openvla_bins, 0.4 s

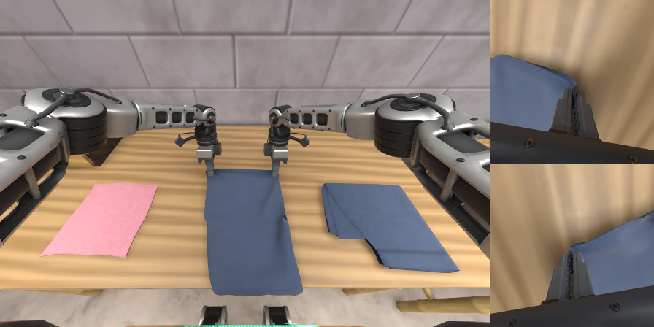R 110 32 608, 0 84 54, 1 54 -84, 5. L -127 31 608, 0 84 54, 0 -54 84, 5. Base. Head 0 48. Camera 1335, 0 -67 -74

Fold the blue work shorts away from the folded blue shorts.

128 131 153 127 128 128 15 128 131 153 128 128 128 16 128 128 128 128 128
